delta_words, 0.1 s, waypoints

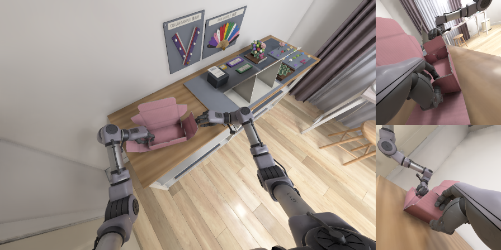R 70 637 363, -75 66 3, -66 -75 -4, 34, tips 15 23 124, 23 72 125, 5 71 125, -11 40 66, -27 37 60. L -220 682 275, 29 96 -2, -83 25 -50, 0, tips 15 -41 106, 21 -53 110, 5 -45 63, -12 -42 55, -28 -40 51. Base. Camera 1490, 0 87 49, 100 0 0

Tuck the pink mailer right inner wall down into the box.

R left 30 up 14 near 7 tipaway 1 tipleft 2 open 5t500498500i500502500m500504500r500500499l500500499 L right 2 down 10 near 3 tipnear 1 tipright 1 open 1t504481489i498519484m500500500r500500501l500500500 B500500500
